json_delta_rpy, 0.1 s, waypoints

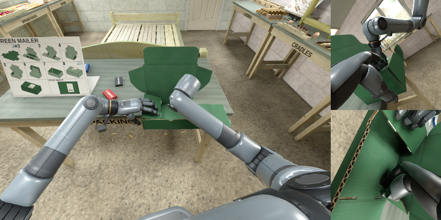R 551 -238 802, 11 -61 -78, 67 63 -40, 0, tips 17 34 124, 24 50 124, 6 48 121, -13 47 118. L 515 -38 830, 2 -53 -85, 1 85 -52, 83, tips 17 3 124, 28 -97 125, 6 -96 124, -17 -97 121. Base. Head -15 48. Camera 123 -19 1304, 65 -17 -74, -26 -97 0

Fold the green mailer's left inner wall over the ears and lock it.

{"right": {"position": {"x": -2.3, "y": -3.0, "z": -16.3}, "rotation": {"roll": -1.0, "pitch": 2.7, "yaw": -0.7}, "thumb": {"thumb_x": 4.2, "thumb_y": 33.1, "thumb_z": -14.1}, "index": {"index_x": -0.9, "index_y": -14.6, "index_z": -6.7}, "middle": {"middle_x": 0.0, "middle_y": -1.1, "middle_z": -0.5}, "ring": {"ring_x": -0.3, "ring_y": 1.5, "ring_z": 0.5}}, "left": {"position": {"x": 4.0, "y": -5.0, "z": -5.8}, "rotation": {"roll": -4.5, "pitch": 1.3, "yaw": -12.9}, "thumb": {"thumb_x": 0.1, "thumb_y": 0.2, "thumb_z": 0.0}, "index": {"index_x": 0.3, "index_y": -0.5, "index_z": 0.3}, "middle": {"middle_x": 0.0, "middle_y": 1.2, "middle_z": 0.3}, "ring": {"ring_x": 0.0, "ring_y": 0.9, "ring_z": -0.1}}, "head": {"pan": 0.8, "tilt": 0.3}}
